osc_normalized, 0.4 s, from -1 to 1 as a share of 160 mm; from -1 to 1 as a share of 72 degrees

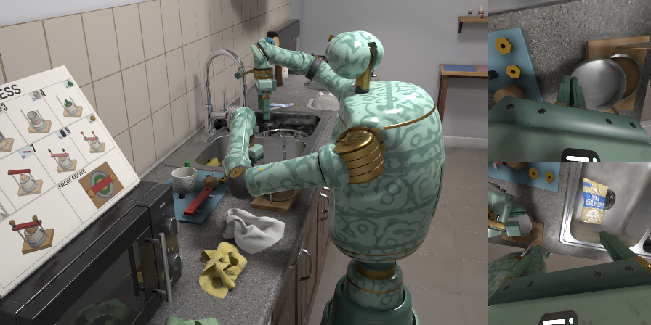R 412 -257 237, 0 1 -100, 36 -93 -1, 110. L 424 -86 62, -7 -16 -99, -91 42 0, 4. Base. Camera 59 1314 726, 24 -89 -39, -97 -25 -4

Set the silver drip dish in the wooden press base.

[0.000, 0.000, 0.000, 0.000, 0.000, 0.000, -1.00, -0.060, 0.009, -0.006, 0.000, 0.000, 0.000, 1.00, 0.000, 0.000, 0.000]
